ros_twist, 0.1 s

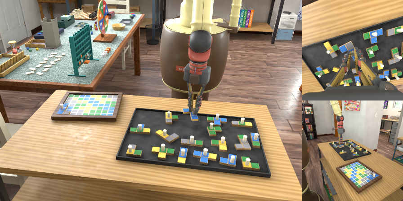R 522 170 87, 0 0 -100, -4 100 0, 11. Camera 1436 409 668, -78 -37 -51, -43 90 0

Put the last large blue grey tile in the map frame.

twist: {linear: {x: 0.036, y: -0.123, z: 0.058}, angular: {x: 0.00, y: 0.00, z: 0.00}}
gripper: {position: 0.000}
